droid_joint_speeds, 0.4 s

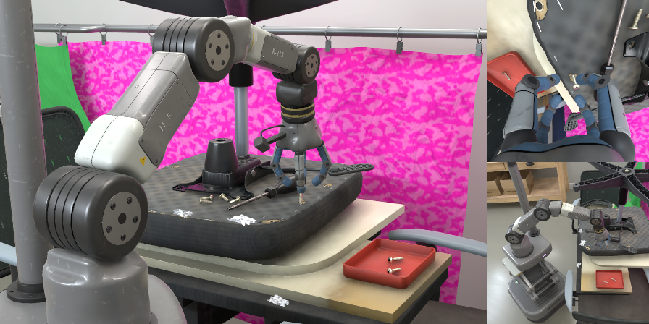R joints -41 42 64 6 60 -31, 410 363 172, 12 21 -97, 34 91 24, 36, tips 0 -25 123, 25 0 123, 0 25 123, -24 0 123. Torso joints 16. Camera 4 -882 533, 22 94 -24, 97 -24 -2

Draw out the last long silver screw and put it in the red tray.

[-0.06, -0.01, 0.00, 0.00, 0.02, 0.05, 0.71, 0.000, 0.000, 0.000, 0.000, 0.000, 0.000, 0.000, 0.000, 0.000, 0.000, 0.000, 0.000, 0.000]
